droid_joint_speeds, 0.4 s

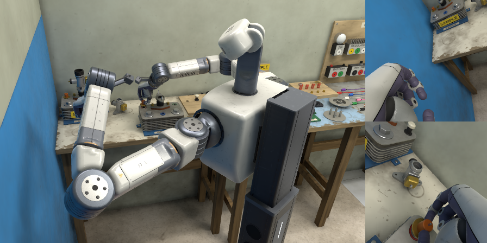R joints 89 28 -95 89 53 -71 81, 659 -84 99, 2 8 -100, 98 -18 1, 5, tips 18 32 107, 18 60 108, 7 45 63, -10 43 56, -22 42 50. L joints 101 94 -64 133 94 -86 35, 376 353 293, 0 -1 -100, -100 9 0, 7, tips 18 -31 107, 18 -63 108, 6 -43 74, -10 -40 66, -21 -39 60. Torso joints 650. Base. Camera -475 832 879, 59 -62 -52, -71 -70 3

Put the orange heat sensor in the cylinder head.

[-0.05, 0.04, 0.00, 0.04, -0.09, 0.07, 0.07, 1.00, 0.000, 0.000, 0.000, 0.000, 0.000, 0.000, 0.000, 0.000, 0.000, 0.000, 0.000, 0.000, 0.000, 0.000, 0.000, 0.00, 0.00, 0.00, 0.00, 0.00, 0.00, 0.00, 0.93, 0.000, 0.000, 0.000, 0.000, 0.000, 0.000, 0.000, 0.000, 0.000, 0.000, 0.000, 0.000, 0.000, 0.000, 0.000, 0.000, 0.000, 0.000, 0.000]
